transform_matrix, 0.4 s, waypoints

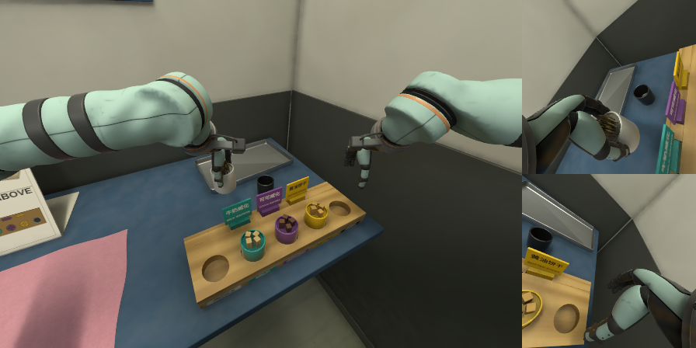R 624 -185 148, -1 0 -100, 100 0 -1, 70, tips 12 -2 104, 18 80 105, 4 81 106. L 596 115 158, 1 -1 -100, -100 0 -1, 45, tips 13 -9 105, 19 -67 105, 3 -66 105. Base. Camera 265 5 412, 79 6 -61, 6 -100 -2
right matrix: -0.002 1.000 -0.007 0.624 1.000 0.002 -0.005 -0.185 -0.005 -0.007 -1.000 0.148; gripper: 0.070; thumb: 0.012 -0.002 0.104; index: 0.018 0.080 0.105; middle: 0.004 0.081 0.106
left matrix: 0.003 -1.000 0.006 0.596 -1.000 -0.003 -0.006 0.115 0.006 -0.006 -1.000 0.158; gripper: 0.045; thumb: 0.013 -0.009 0.105; index: 0.019 -0.067 0.105; middle: 0.003 -0.066 0.105
base: 0.000 0.000 0.000

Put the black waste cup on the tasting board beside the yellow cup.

right matrix: -0.003 1.000 -0.001 0.673 1.000 0.003 -0.002 -0.043 -0.002 -0.001 -1.000 0.140; middle: 0.004 0.081 0.105
left matrix: 0.003 -1.000 -0.001 0.516 -1.000 -0.003 0.000 0.140 0.000 0.001 -1.000 0.172; gripper: 0.030; thumb: 0.015 -0.038 0.099; index: 0.018 -0.049 0.102; middle: 0.004 -0.054 0.102
